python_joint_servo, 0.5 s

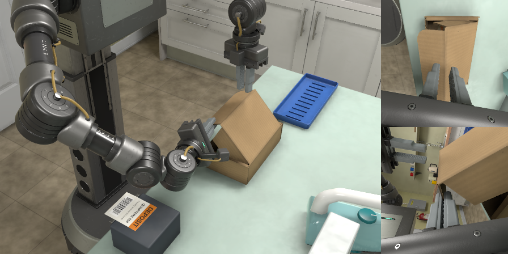R joints 75 41 -114 81 16 61 -46, 525 -127 140, -22 97 -7, 44 4 -90, 2. L joints 110 0 -108 87 -69 16 79, 544 -1 199, 9 -6 -99, 98 -15 10, 18. Torso joints 782. Base. Camera 1031 -893 863, -47 62 -62, 80 60 0
right.servo_j([1.311, 0.717, -1.994, 1.407, 0.284, 1.062, -0.797])
right.gripper.move(0.002)
left.servo_j([1.926, 0.007, -1.888, 1.512, -1.207, 0.285, 1.373])
left.gripper.move(0.018)
torso.move(0.782)
base.move(0.000, 0.000, 0.000)

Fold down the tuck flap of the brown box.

right.servo_j([1.365, 0.700, -2.120, 1.416, 0.383, 0.993, -1.072])
right.gripper.move(0.000)
left.servo_j([1.783, -0.047, -1.878, 1.338, -1.165, 0.301, 1.498])
left.gripper.move(0.064)
